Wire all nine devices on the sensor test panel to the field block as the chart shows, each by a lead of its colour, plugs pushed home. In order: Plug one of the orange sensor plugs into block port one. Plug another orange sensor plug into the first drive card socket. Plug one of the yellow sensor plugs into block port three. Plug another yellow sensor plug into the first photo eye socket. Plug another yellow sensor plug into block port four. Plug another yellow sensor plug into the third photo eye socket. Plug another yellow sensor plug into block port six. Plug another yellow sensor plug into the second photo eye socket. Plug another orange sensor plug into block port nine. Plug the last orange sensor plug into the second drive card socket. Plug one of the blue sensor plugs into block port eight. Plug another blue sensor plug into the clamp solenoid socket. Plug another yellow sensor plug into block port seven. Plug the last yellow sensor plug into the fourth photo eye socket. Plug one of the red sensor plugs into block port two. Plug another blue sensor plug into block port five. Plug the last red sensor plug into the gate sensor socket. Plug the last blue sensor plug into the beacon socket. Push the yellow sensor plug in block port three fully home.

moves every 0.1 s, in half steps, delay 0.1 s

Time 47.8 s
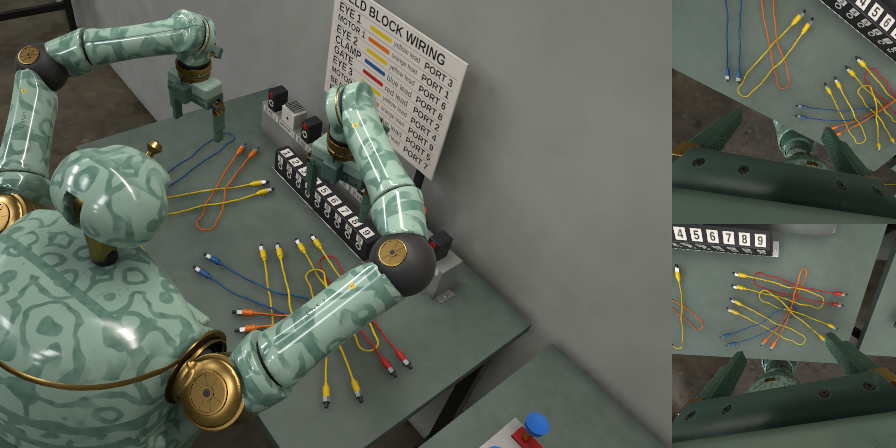C546 R519689441500600499582499443110e538649372 L445694496500600500582499443110e376659484

hold
B501502499
B503508497
R498500500 L498500500 B506517493
B509526489
R496498504 B512534486
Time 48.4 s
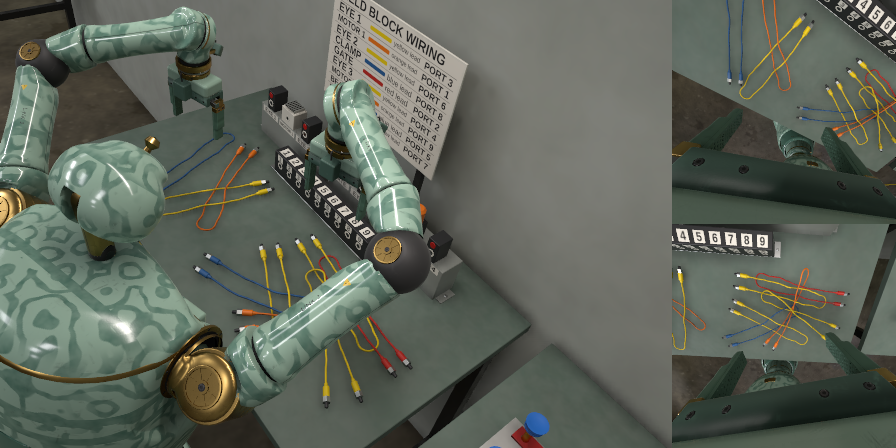C546 R517689443500600500581500441110e536649374 L444694499500600500581500442110e375659488

B515541484
B518547481
B520552478
B522558476
B524562475
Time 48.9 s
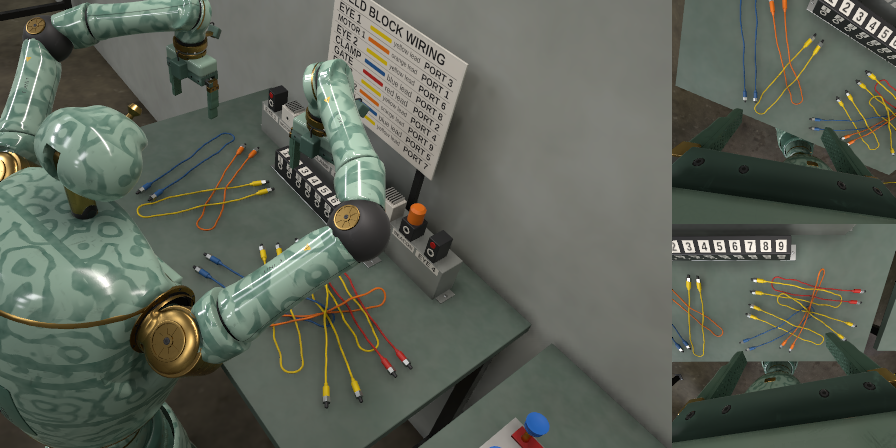C546 R508689458500600500577499436110e523649387 L439694519500600500577500436110e370659511

L498500502 B525564474
R500500500 B525566473
B525566473
B525566473
B524563475
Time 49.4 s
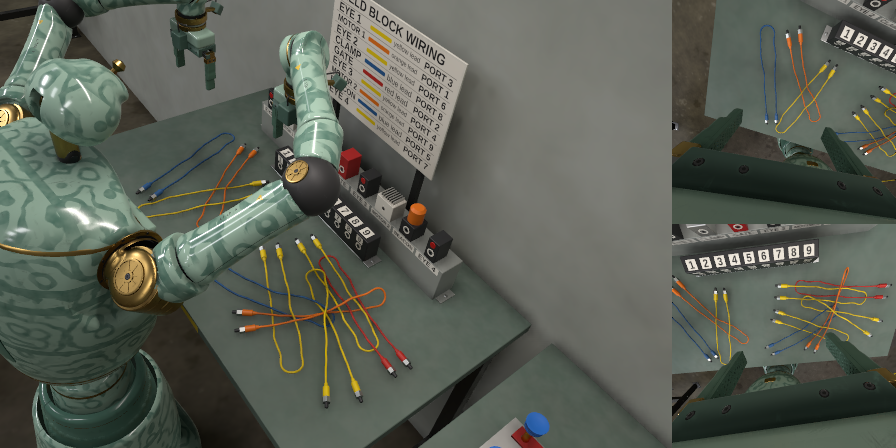C546 R497689481500600499570499429110e505649408 L434694548500600500570499429110e365659546

B523560476
B521556477
B519551479
B517544482
B514538485
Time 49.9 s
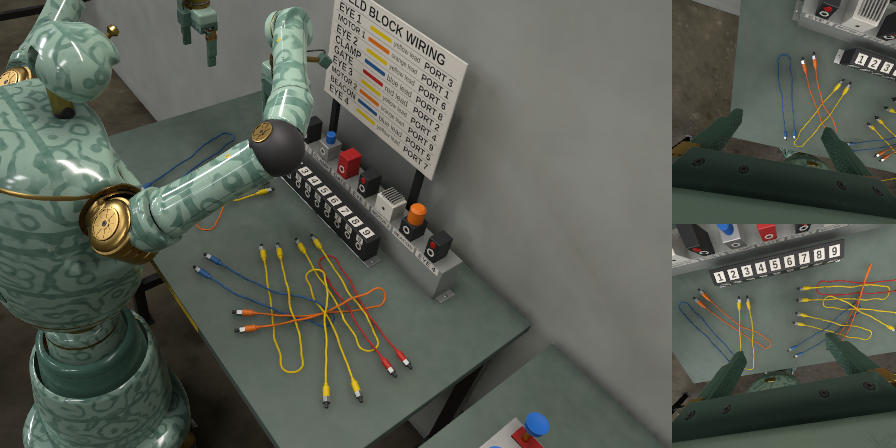C546 R490689500500600499564499423110e491649428 L433694572500600499564499424110e363659578

B511531487
B508522491
B505514495
hold
hold
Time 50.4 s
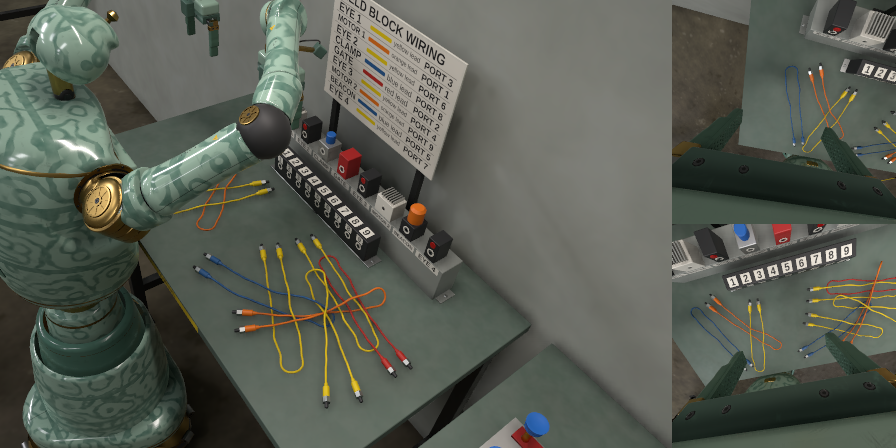C546 R487689510500600499561499421110e485649438 L433694584500600499561499421110e363659593

hold
hold
hold
hold
R498500500
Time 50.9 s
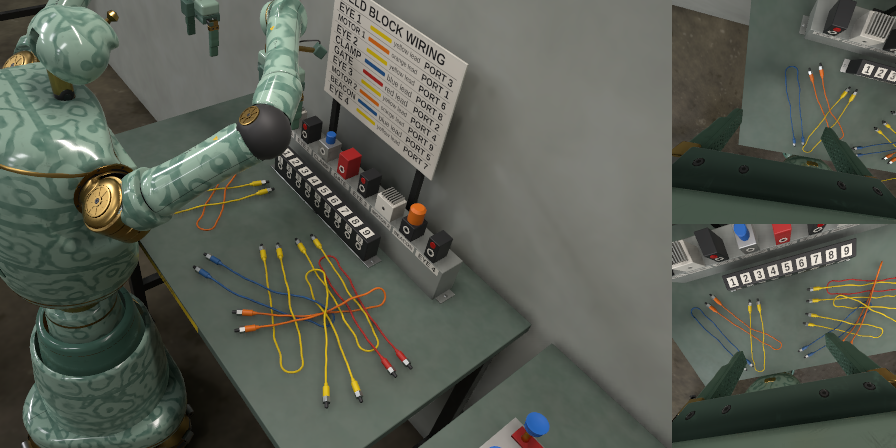C546 R487689510500600499561499421110e485649438 L433694584500600499561499421110e363659594

R494500502504500504500
R490502506506502508500e504504494
R486504510508504510500e504504494
R480504514512504512500e506508492
R472504518516506518500e508512488
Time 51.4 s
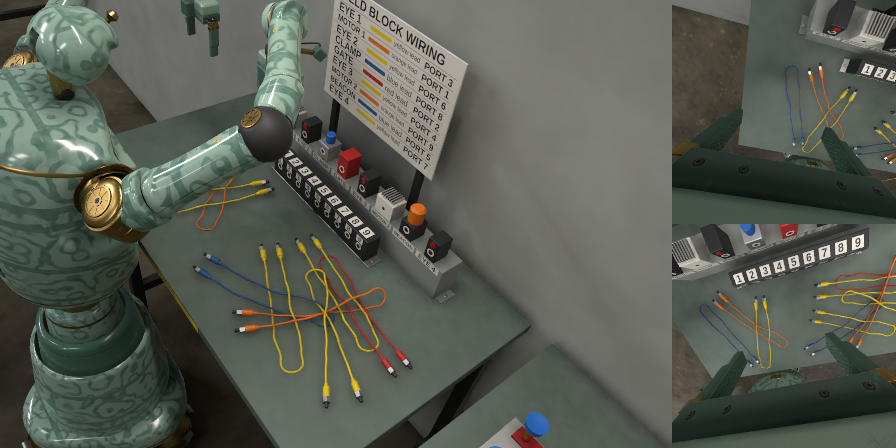C546 R484690511494600504559507420110e485650438 L433694584500600499561499421110e363659594

R468504522518508524500e510514486
R462500526520510528500e512516484
R456494528524514534500e514518482
R450486532526518540500e514520478
R448476534526522546500e514522478
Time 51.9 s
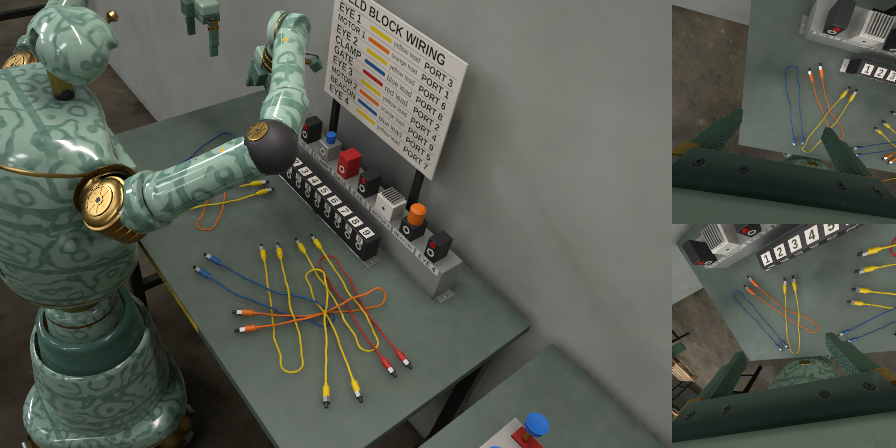C546 R474690518471593524546535418110e488653434 L433694584500600499561499421110e363659594

R448464536526526552500e514524478
R450450536524532560500e516530474
R454436536522536568500e514528472
R466422534520540576500e514532466
R482412532518542582500e514534466
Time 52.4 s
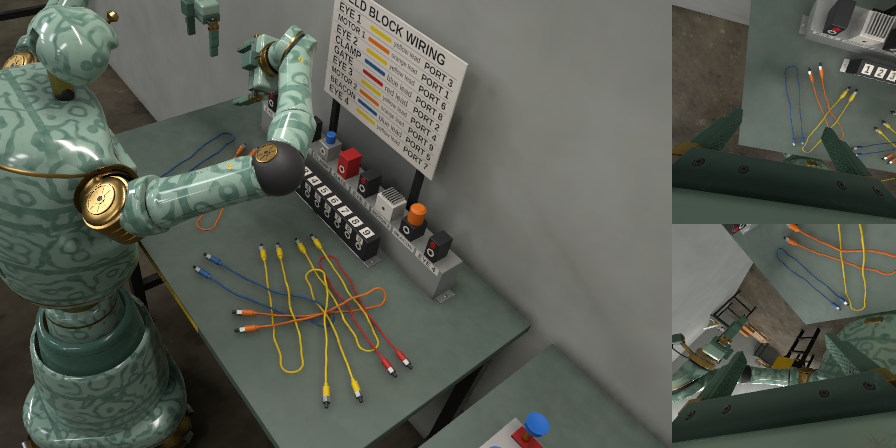C546 R461678528441560553495563423110e492659428 L433694584500600499561499421110e363659594

R500406528512544590500e512534466
R522402522508546598500e510534464
R546404516501546604500e510538464
R572414510497546610500e508538462
R594432502493546614500e506538462
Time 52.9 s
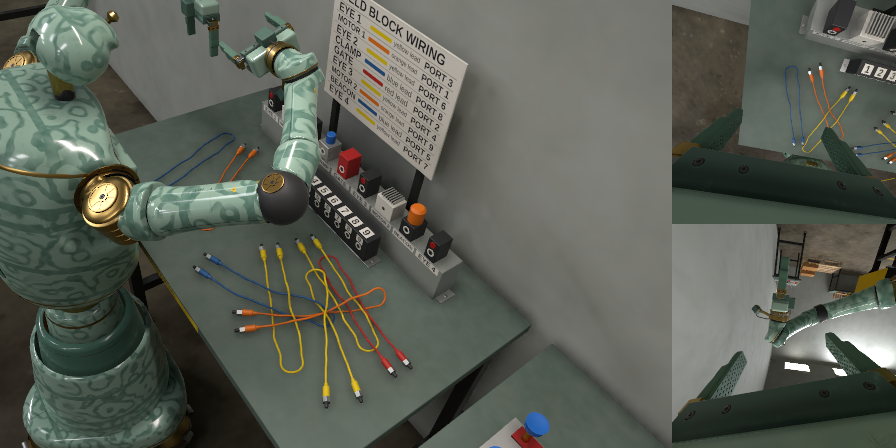C546 R466653535443503582421527445110e494668419 L433694584500600499561499421110e363659594

R612456495489544618500e502534460
R622484489487542620500e500534458
R626516481483540622500
R620544473481540620500
R612574463479540620500
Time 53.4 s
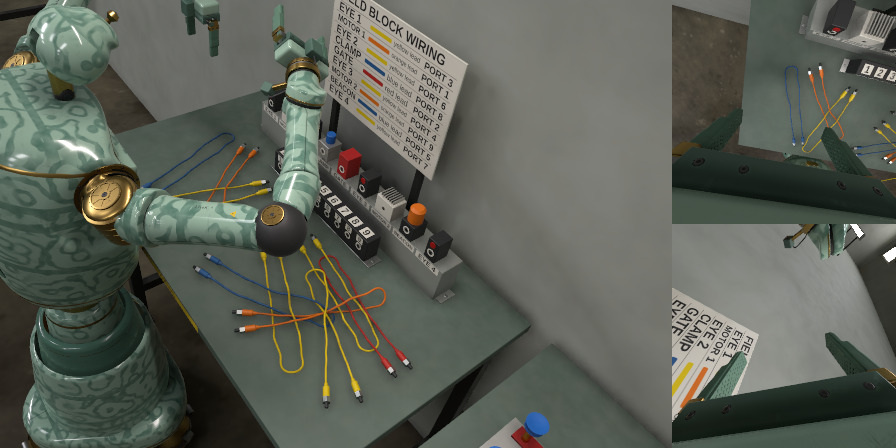C546 R497648532495479598431430482110e495676409 L433694584500600499561499421110e363659594

R596598454477538616500e494532462
R576616446475538612500e492534462
R552628438471536606500e490526464
R530630428470536598500e488522466
R510628422468536590500e486518464
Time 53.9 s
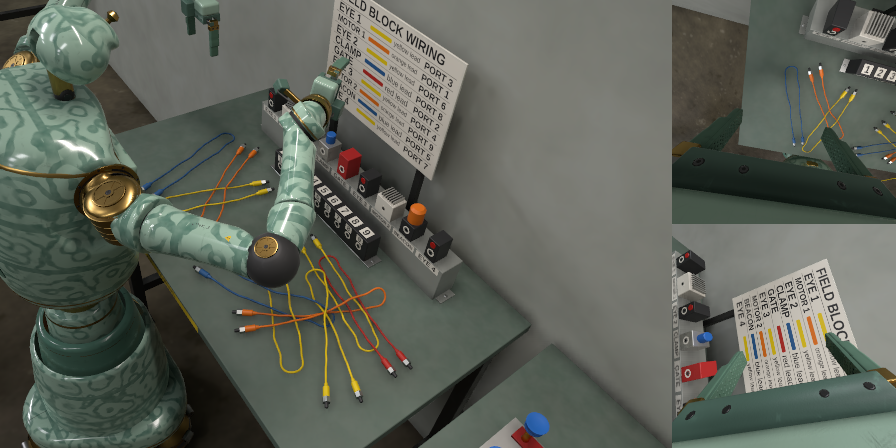C546 R518677519533520592525404511110e492684398 L433694584500600499561499421110e363659594

R494622418466534582500e486516468
R480606414464530572500e486514470
R470594414464524564500e486510472
R462578416464520556500e486508474
R458564418466518550500e488510480
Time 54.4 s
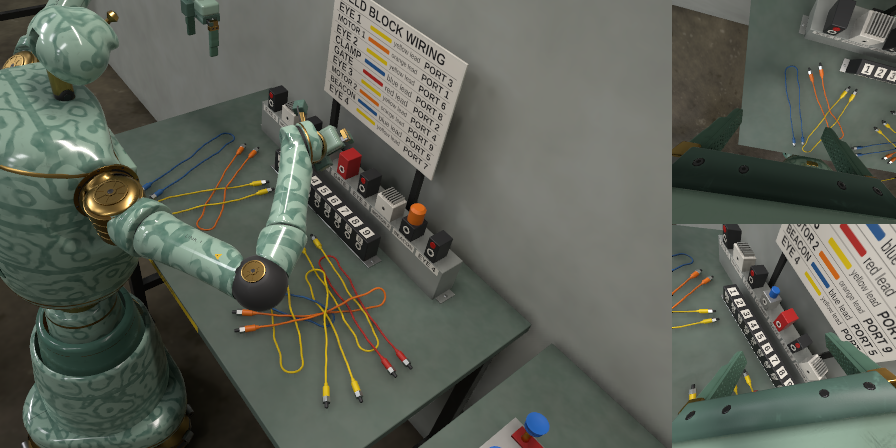C546 R515706496526567569583448519110e488688389 L433694584500600499561499421110e363659594

R456550422468514542500e488506480
R458540428470510536500e490506486
R462532434472506532500e492506488
R464524442476504526500e492504488
R468516450480504520500e492502490
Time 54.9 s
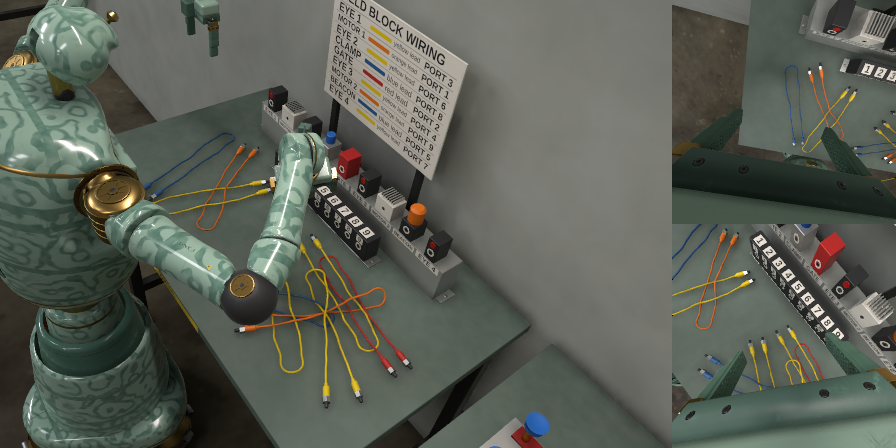C546 R504718477505589546597484519110e485690384 L433694584500600499561499421110e363659594

R474512458482502516500e494502492
R480508466486500514500e496502494
R484504474490500510500
R490502484494500506500
R494500492496500504500
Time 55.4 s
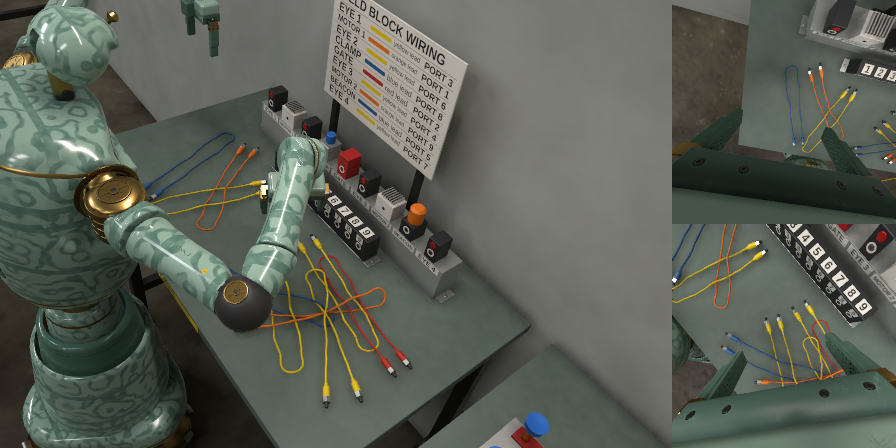C546 R498720467495594535598499518110e483691381 L433694584500600499561499421110e363659594

hold
hold
hold
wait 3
L518530492504492498460
L540562484506484494460
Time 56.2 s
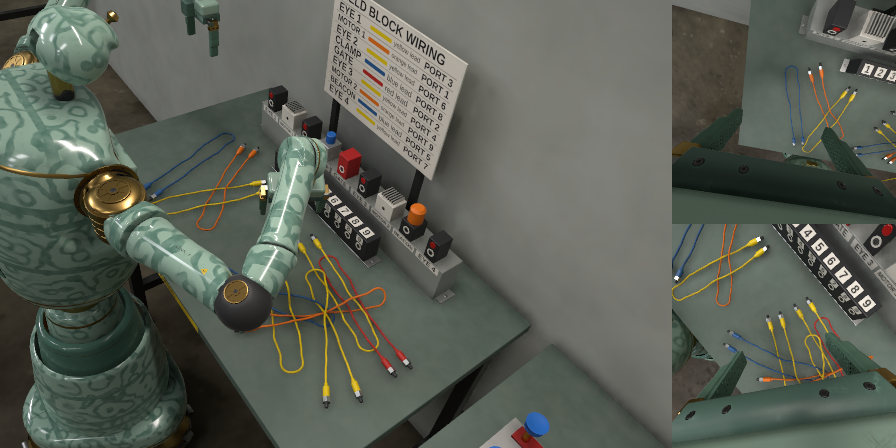C546 R498720467494594533598500518110e483691381 L433694584500600499561499421110e363659594

L556590480508480492460
L566602476510476490460
L570610474512474488464
L570612472512472488500
L570612472512472490500
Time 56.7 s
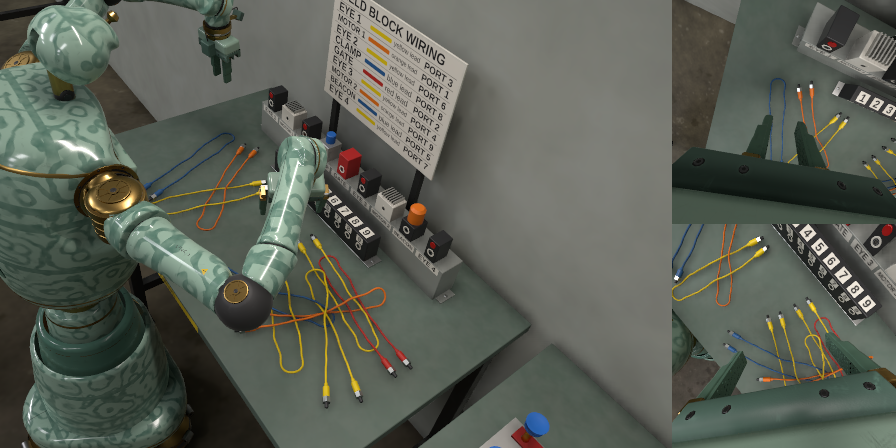C546 R498720467494594533598500518110e483691381 L446715579505600507574501433032e375669594

L568610474512474490500
L562614476512476490500
L554616480510480490500
L536604486508488492500
L518588492504494496500
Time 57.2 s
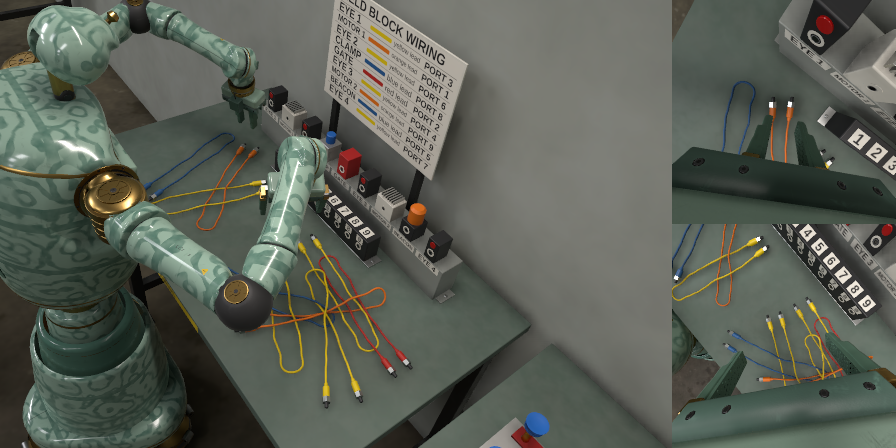C546 R498721467494594533598500518110e483691381 L465748572509598520589501454032e393683588

L506550498
L500518500
hold
hold
hold
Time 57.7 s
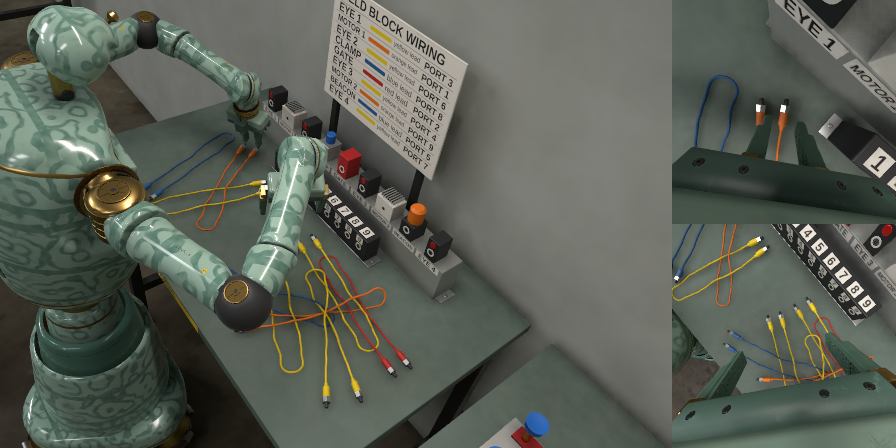C546 R498720467494594533598500518110e483691381 L467760571510597522590500457032e397690586

L500516498500496500500
L500532498500494500500
L500540498502496498500
L500538498502496498500
L498532498
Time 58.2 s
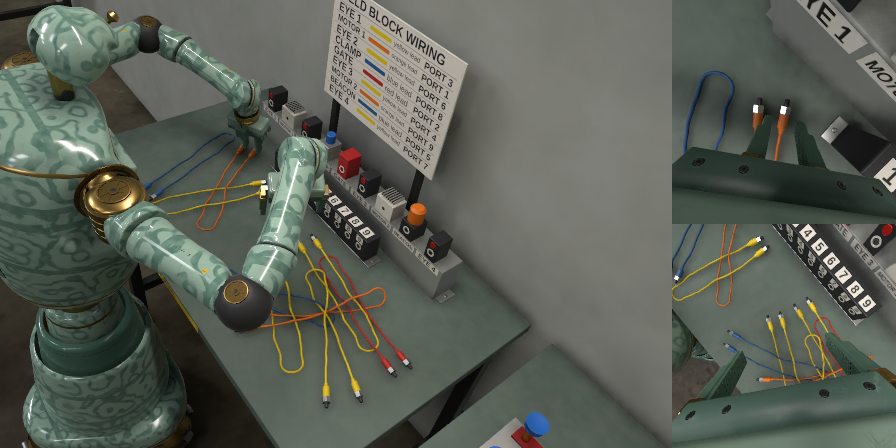C546 R498721467494594533598500518110e483691381 L468766571510597522591500460032e398693586

L498526498
L500516500
L500510500
hold
hold
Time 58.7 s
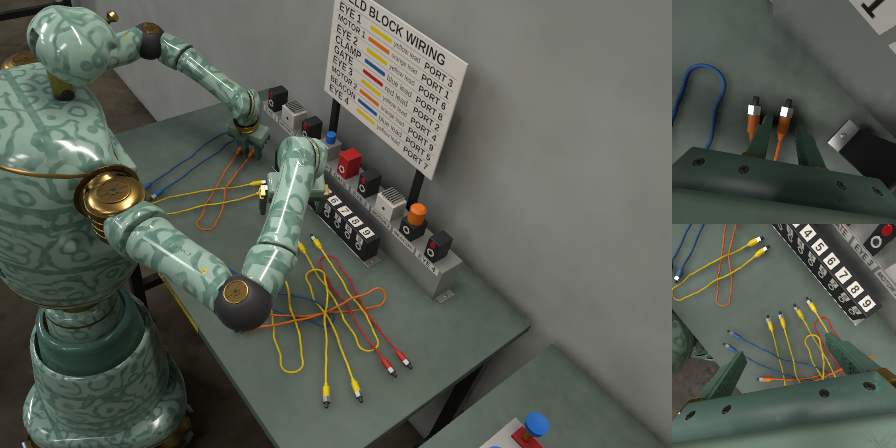C546 R498720467494594534598500518110e483691381 L468772571510597523592500461032e398697585

hold
L498504500500500502468
hold
hold
hold
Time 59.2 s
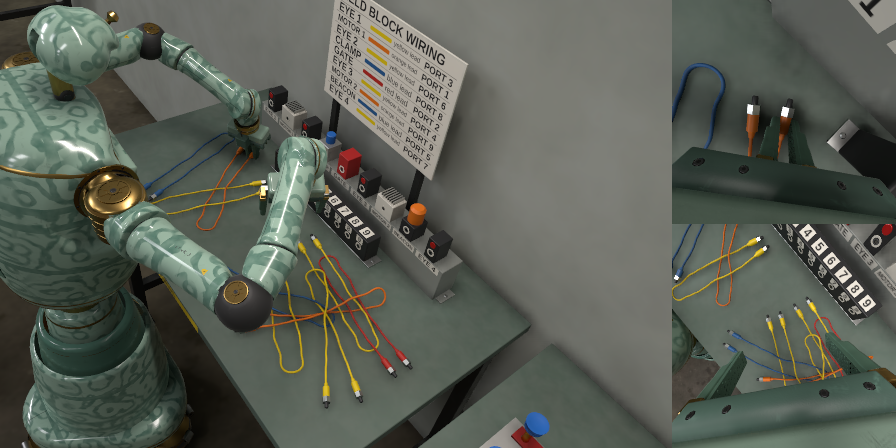C546 R498721467494594534598500518110e483691381 L468772571510597523592500461013e399697585

L498486500500502500500
L498450496
L506424472500512500500
L512428430500532502500
L519454398498548502500
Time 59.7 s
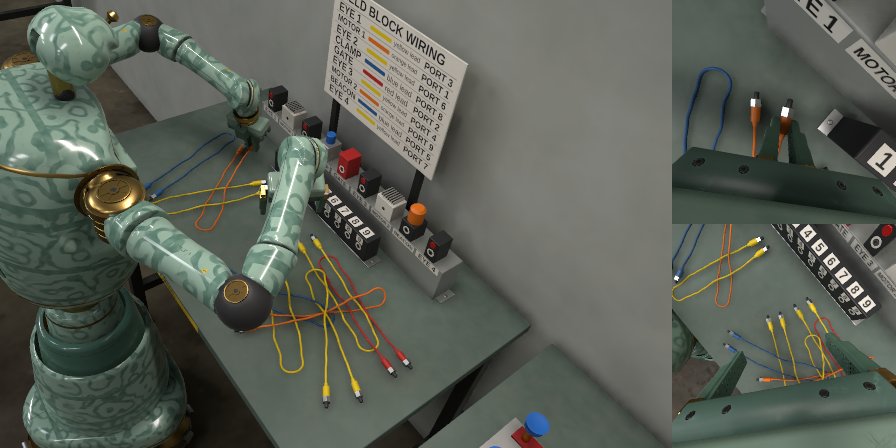C546 R498720467494594533598500518110e483691381 L468761567511597522589500454013e398692585

L523488382498554502500
L527518398498550502500
L532538432498538500500
L528536468498522498500
L514520490500510498500
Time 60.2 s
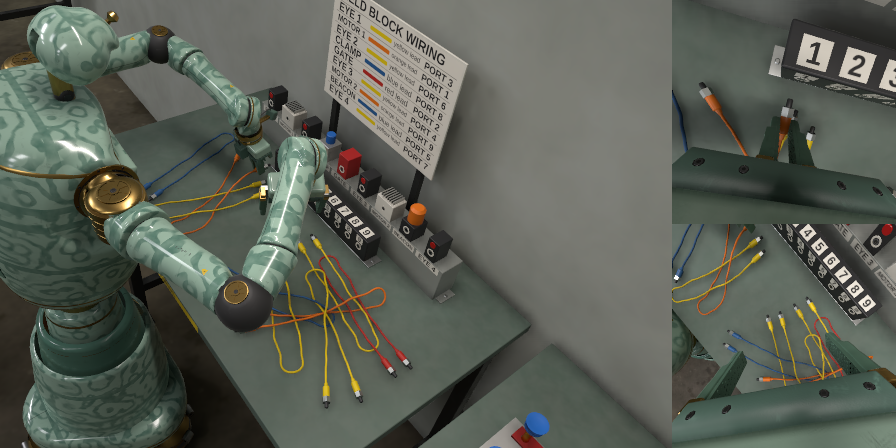C546 R498721467494594533598500518110e483691381 L475763543517597514563500422013e407693576

hold
hold
hold
hold
hold
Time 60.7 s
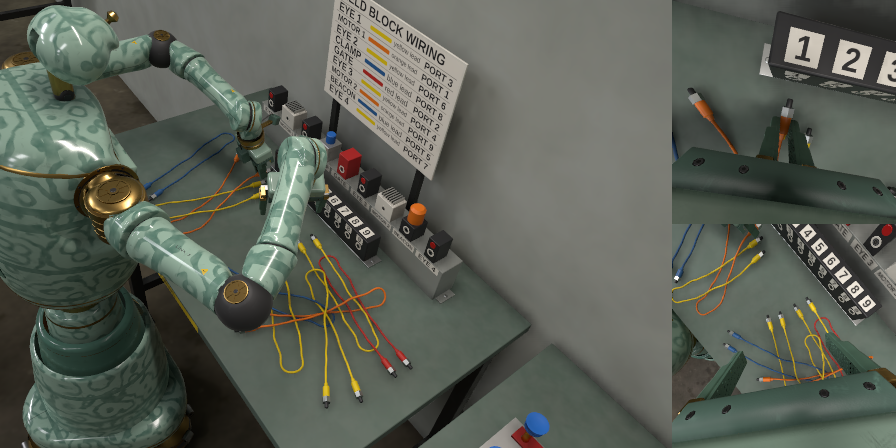C546 R498720467494594533598500518110e483691381 L476764542519597514561500421013e408696575

L512498510500498502500
L522498520498496502500
L522500520
L516500516
L516498514
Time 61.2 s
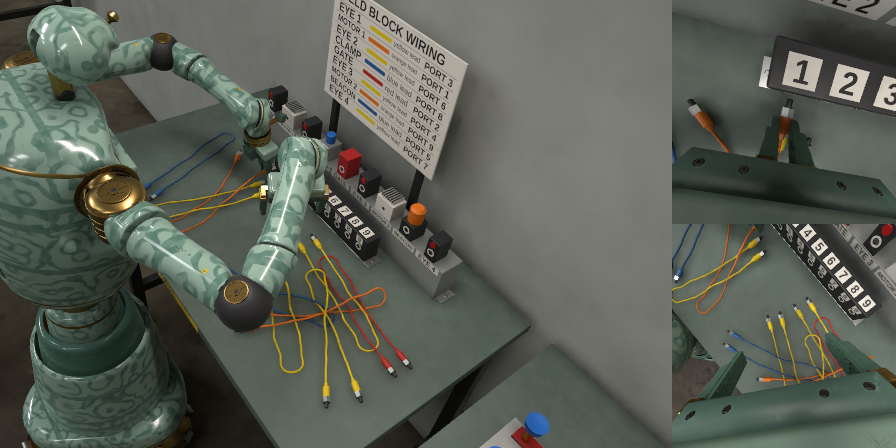C546 R498721467494594533598500518110e483691381 L480765546517598513562500422013e409697574

L516498512
L512500512
hold
hold
hold
L514500512502498498500
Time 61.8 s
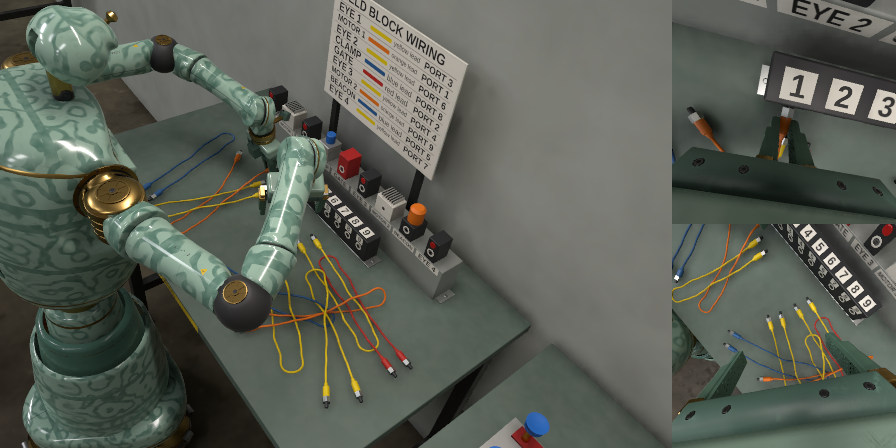C546 R498720467494594534598500518110e483691381 L482764547517598513562500422013e410698573

L520498516
L518498516
hold
L508500508
L504500504
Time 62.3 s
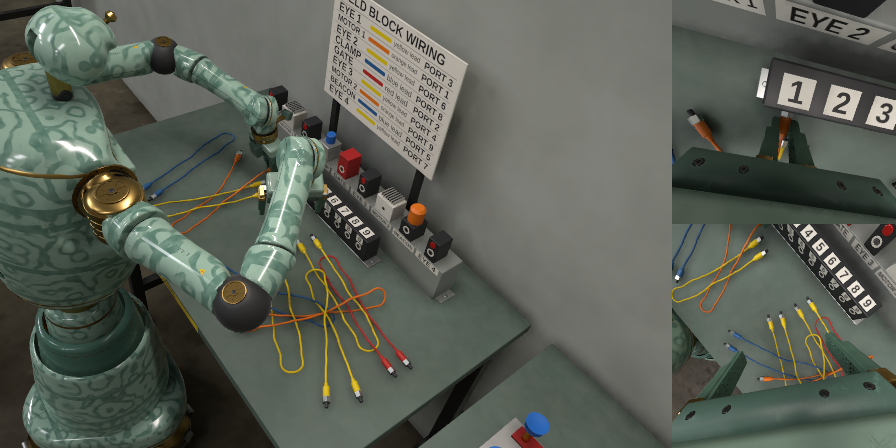C546 R497720466494594534598500518110e483691381 L484764548516598513563500422013e411698572

hold
hold
L504498504
hold
hold
L510496508498500504500
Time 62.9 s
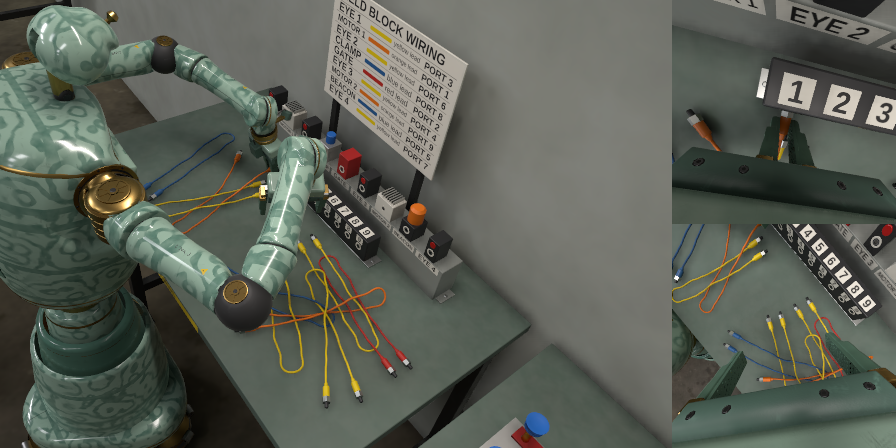C546 R498720467494594533598500518110e483691381 L484764548516598513563500422013e411698572

L514496510496500506500
L516500512506500494500
L516504510514502482500
L510502506508502488500
L504498502500500498500
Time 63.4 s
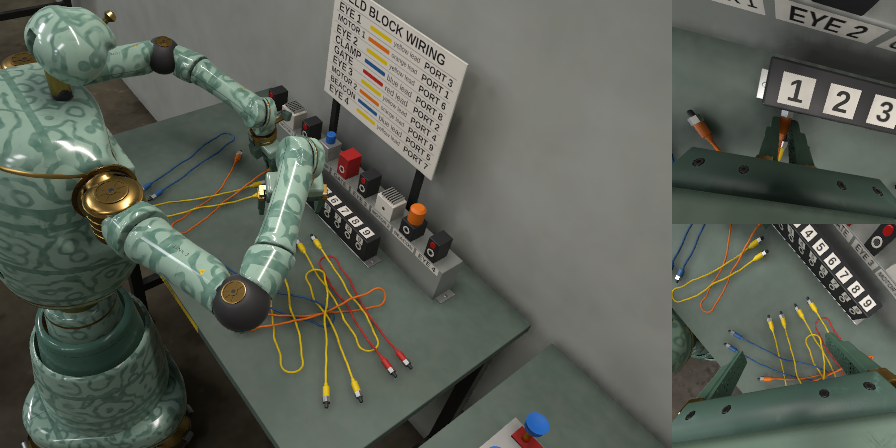C546 R497720467494594534598500518110e483691381 L484764548518597515562501422013e411698572

L504498502498500500500
L504498502
hold
hold
L504498502500500498519
hold
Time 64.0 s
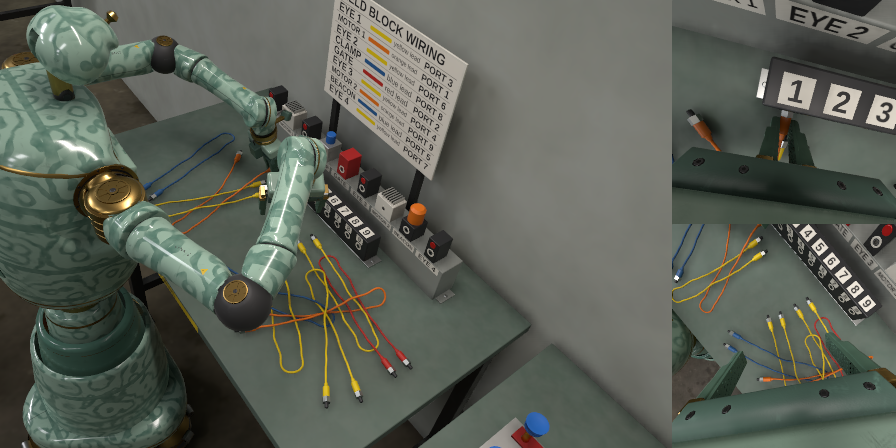C546 R498720467494594533598500518110e483691381 L484764548517598514563500422013e411698572

hold
hold
L496498496
L478488482
L454474472500498500500
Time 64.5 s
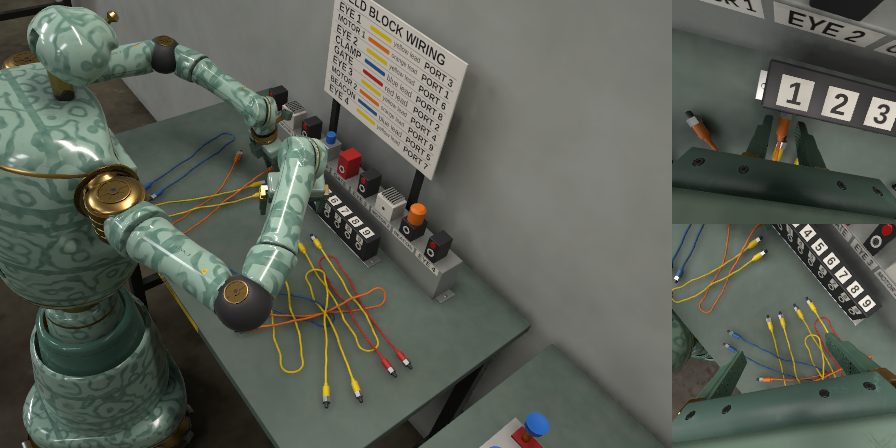C546 R498720467494594533598500518110e483691381 L484764548518597514563500422032e411698572

L432460488500484500500
L418452518500470500500
L426456560500456500500
L442470594500448500500
L453486610500444500500
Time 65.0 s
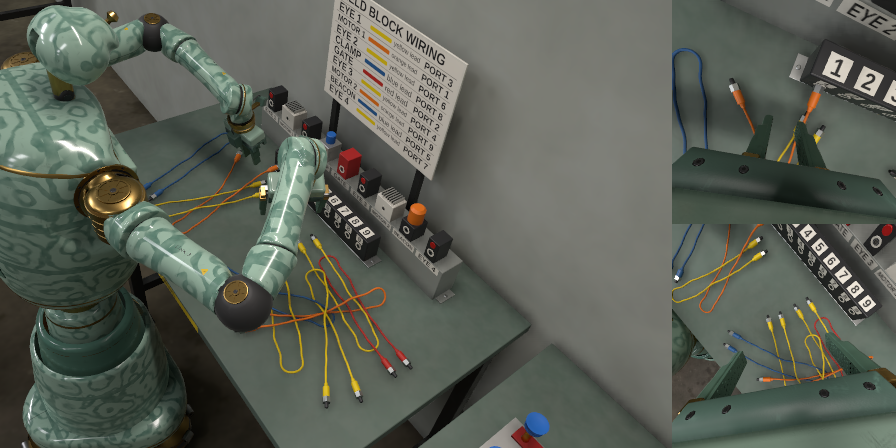C546 R498720467493594534598500518110e483691381 L467755550516597518577499436032e401687582

L459504608502448500500
L472530576502464502500
L484548542502480502500
L494538516502492500500
hold
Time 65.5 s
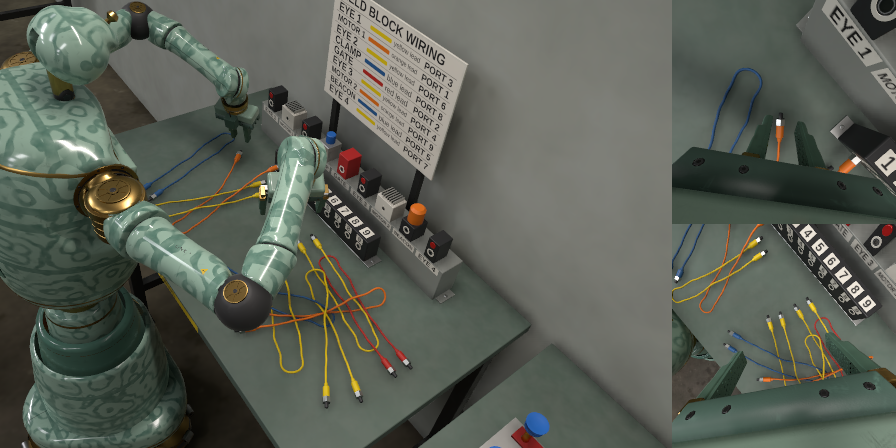C546 R498720467494594533598500518110e483691381 L459759572508597523595500469032e392687590

L498500498500500500500
hold
hold
L496504486500494500500
L494510472500486500500
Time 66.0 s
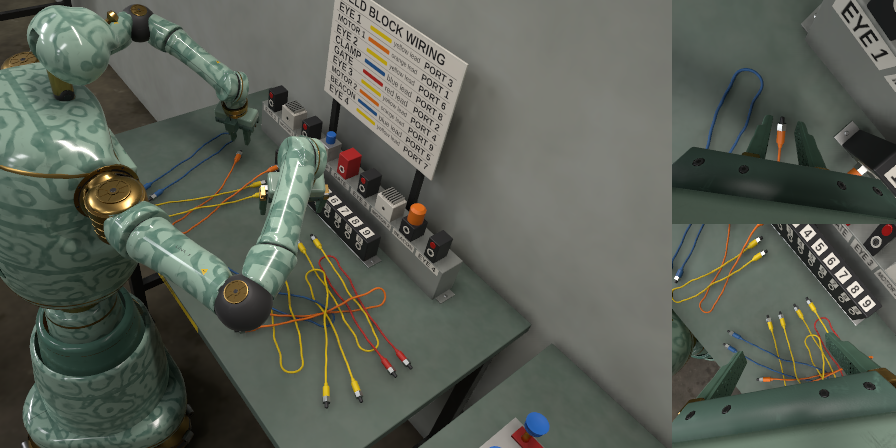C546 R498720467494594533598500518110e483691381 L459761573507597523595500470032e392688590

L494520468500484500500
L494526472500486500500
L494532478500490500500
L496532486500494500500
L498528492500496500500
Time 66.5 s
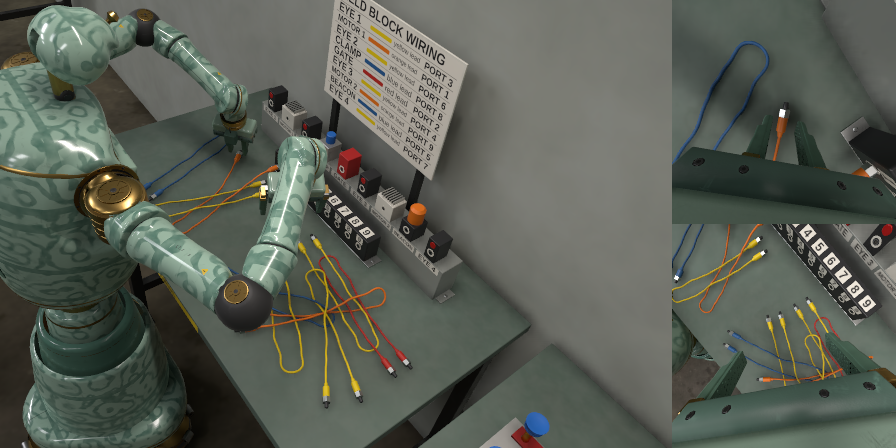C546 R498721467494594533598500518110e483691381 L457767566504597524598500481032e396689587

L498522498
L498516500
L498510500
hold
hold
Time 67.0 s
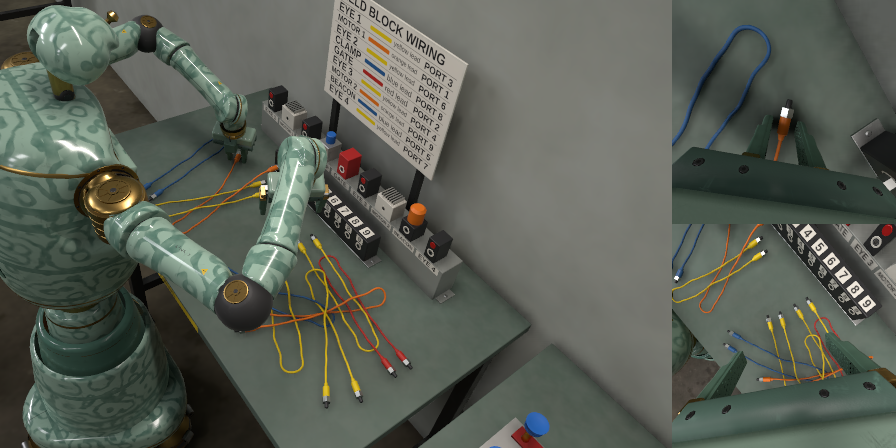C546 R498720467494594533598500518110e483691381 L457772565504597524599500483032e397693586

hold
L500504500498500500468
hold
hold
hold
L498484500
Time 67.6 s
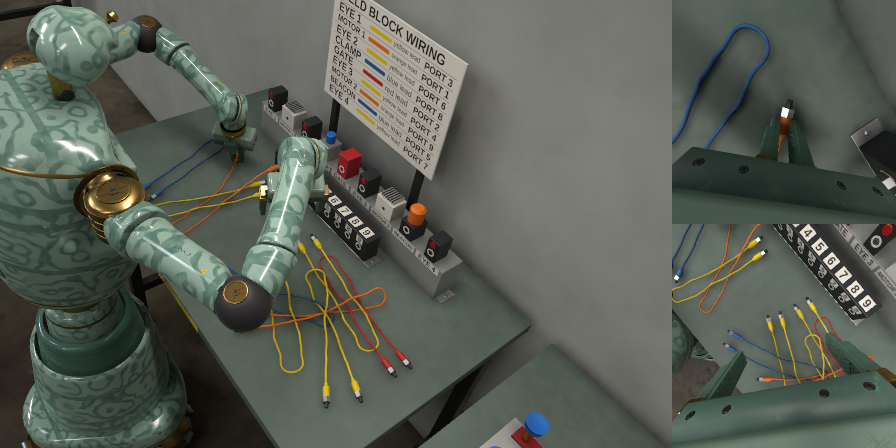C546 R498720467494594534598500518110e483691381 L457772565504597523599499483013e397693587

L498450500
L504412500500508500500
L508388496500518502500
L518388490500538502500
L532408482500564502500
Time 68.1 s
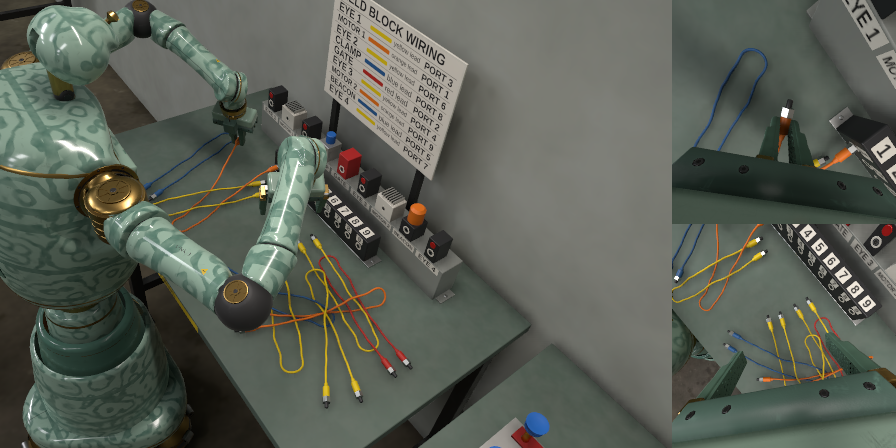C546 R498720467494594534598500518110e483691381 L459753564507597523596500473013e395683587

L552436488500580502500
L574460504500582500500
L580484522498562500500
L572504538500532498500
L552510536502512498500
